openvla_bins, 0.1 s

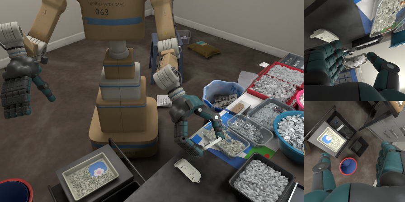R -450 7 917, 23 95 22, -25 28 -93, 156, tips 0 -96 181, 43 93 184, 14 93 184, -14 93 184, -43 93 184. L 186 141 823, 51 85 -13, 86 -48 17, 79, tips 0 55 180, 43 -51 184, 14 -51 184, -14 -51 184, -43 -51 184. Camera 1457, 0 -78 -63

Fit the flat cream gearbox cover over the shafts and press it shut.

128 128 128 128 128 128 255 128 128 128 128 128 128 128 128 128 128 128 128 128 128 128 129 128 128 128 128 128 105 128 128 128 128 128 128 128 128 128 128 128 128 128 128 128
